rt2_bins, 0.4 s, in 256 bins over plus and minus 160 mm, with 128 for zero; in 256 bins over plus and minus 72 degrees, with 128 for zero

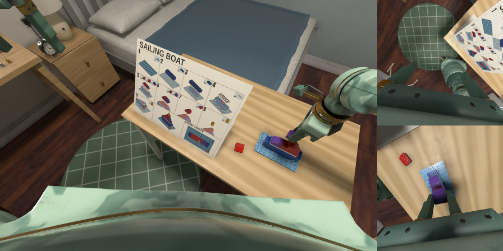R 350 -349 128, -1 0 -100, 77 -64 -1, 31. L 415 329 379, 0 0 -100, 0 -100 0, 110. Base. Camera 139 -20 561, 47 4 -88, 5 -100 -2

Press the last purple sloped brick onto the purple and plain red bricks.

0 129 136 104 128 128 142 255 128 128 128 128 128 128 0 128 128 128
